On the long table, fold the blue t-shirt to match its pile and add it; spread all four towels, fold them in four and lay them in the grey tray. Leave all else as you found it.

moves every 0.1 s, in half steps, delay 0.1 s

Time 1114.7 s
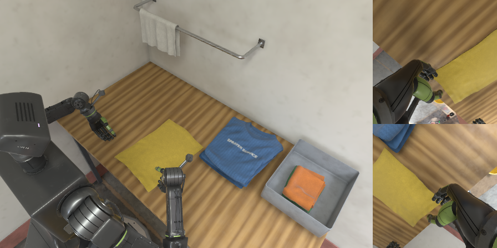C550 R473745387438547563543587478040t514519624i521574626m504574626r487575622l472576609e489732294 L410745443571547447527413460039t515480624i521426625m504426625r487425622l472424610e313726439

hold
hold
hold
B500501497
B502503487
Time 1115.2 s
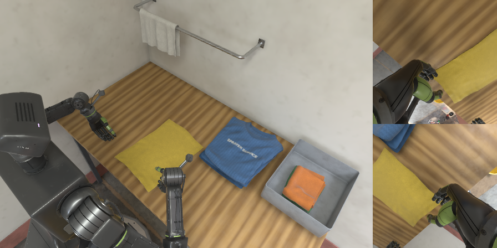C550 R473745387438547563543587478040t514519624i521574626m504574626r487575622l472576609e489732294 L410745442570547446527413460039t515480624i521426625m504426625r487425622l472424610e314726439

B505506470
B508509454
B510512443
L499500503 B511514436
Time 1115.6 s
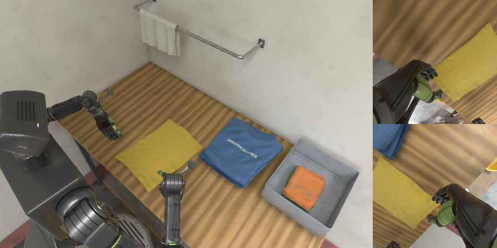C550 R477745380446547570540587473040t514519624i521574626m504574626r487575622l472576609e481732286 L421745443564547438522413457039t515480624i521426625m504426625r487425622l472424610e325726452

B511514434
B511512438
B509510449
B507508462
